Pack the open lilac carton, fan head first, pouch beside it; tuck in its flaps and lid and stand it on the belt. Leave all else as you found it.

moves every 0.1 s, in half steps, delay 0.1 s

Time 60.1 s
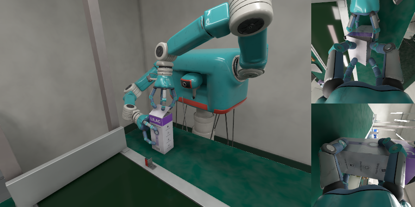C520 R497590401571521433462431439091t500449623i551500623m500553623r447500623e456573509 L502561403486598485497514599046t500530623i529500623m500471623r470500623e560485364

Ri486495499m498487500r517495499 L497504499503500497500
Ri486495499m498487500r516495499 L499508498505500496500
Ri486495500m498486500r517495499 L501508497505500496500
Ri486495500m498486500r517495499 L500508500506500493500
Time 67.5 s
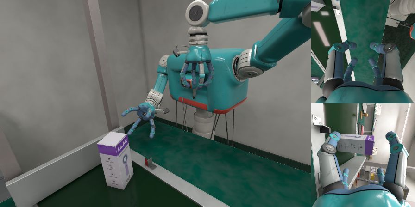C520 R478572390467521408429430510124t500431623i569500623m500569624r431500623e490598502 L533535385497600497497503600046t500530623i530500623m500470623r471500623e599483353

R507494508
hold
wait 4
R502496499
hold
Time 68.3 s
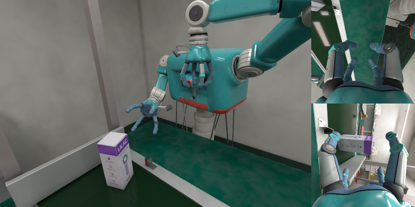C520 R480571392467521408429430510124t500431623i569500623m500569624r431500623e490598503 L533535385497600497497503600046t500530623i530500623m500470623r471500623e599483353

hold
hold
hold
hold
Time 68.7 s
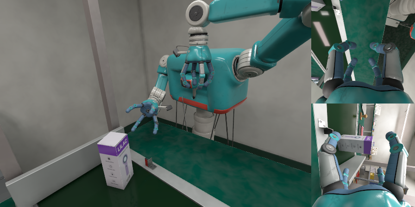C520 R480571392467521408429430510124t500431623i569500623m500569624r431500623e490598502 L533535385497600497497503600046t500530623i530500623m500470623r471500623e599483353

hold
hold
hold
hold
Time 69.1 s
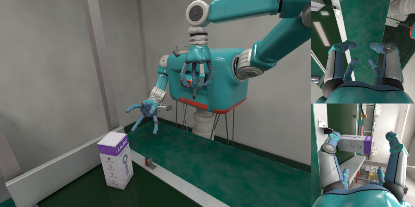C520 R480571392467521408429430510124t500431623i569500623m500569624r431500623e490598502 L533535385497600497497503600046t500530623i530500623m500470623r471500623e599483353

done
